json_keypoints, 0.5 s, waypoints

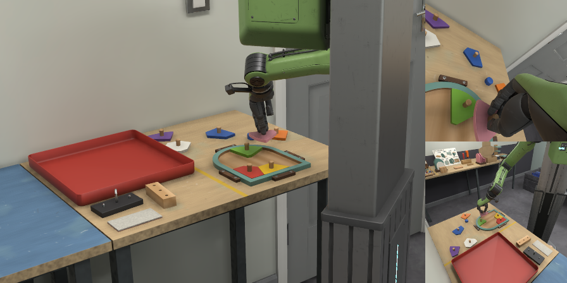R 309 -472 84, -15 -8 -99, 47 -88 0, 6, tips 15 36 125, 24 57 126, 6 58 125, -10 41 61. Base. Camera -421 1236 727, 43 -83 -34, -89 -45 -4
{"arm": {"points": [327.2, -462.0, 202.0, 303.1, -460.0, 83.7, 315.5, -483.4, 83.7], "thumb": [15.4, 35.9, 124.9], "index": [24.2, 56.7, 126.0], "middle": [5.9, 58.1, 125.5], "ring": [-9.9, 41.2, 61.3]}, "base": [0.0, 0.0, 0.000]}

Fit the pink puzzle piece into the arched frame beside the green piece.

{"arm": {"points": [369.6, -460.8, 203.7, 350.2, -439.4, 86.8, 348.1, -459.2, 85.2], "thumb": [16.6, 41.2, 123.6], "index": [23.0, 53.9, 125.4], "middle": [5.8, 56.6, 125.0], "ring": [-9.8, 40.7, 62.0]}, "base": [-0.1, 0.0, 0.000]}
